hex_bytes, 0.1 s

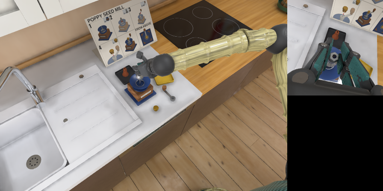R -21 707 615, -42 72 55, 79 0 62, 21. Camera 908, 0 84 54, 100 0 0

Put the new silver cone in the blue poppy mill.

7EE80380F800800800FFF
